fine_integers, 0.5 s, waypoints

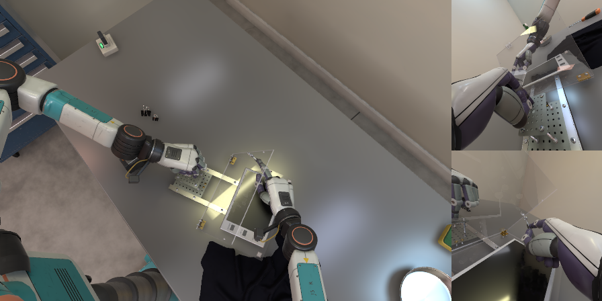R 524 -40 47, -9 57 -82, 71 61 35, 0, tips 33 78 94, 27 119 111, 5 29 74, -8 26 69, -19 29 65. L 409 100 70, 17 -30 -94, -66 67 -33, 0, tips 21 -44 80, 20 -39 114, 6 -36 87, -9 -31 78, -20 -32 71. Camera 362 -181 886, 18 32 -93, 76 -64 -8
52432,-3978,4673,-10150,-25318,-7472,0,3274,7820,9414,2733,11904,11137,536,2890,7412,-839,2570,6851,-1938,2850,6465,40931,9963,7029,-11300,28348,-5327,0,2146,-4414,8018,1969,-3941,11438,596,-3628,8686,-894,-3126,7834,-1964,-3233,7086

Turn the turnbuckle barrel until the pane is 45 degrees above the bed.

54569,-2930,4673,-10005,-25508,-7300,0,3325,7788,9437,2918,10946,11616,531,2917,7380,-871,2568,6871,-1851,2866,6442,40928,10195,6121,-11526,28294,-5331,0,2143,-4576,8031,1768,-4580,11703,657,-3659,8710,-900,-3109,7792,-1938,-3232,7172
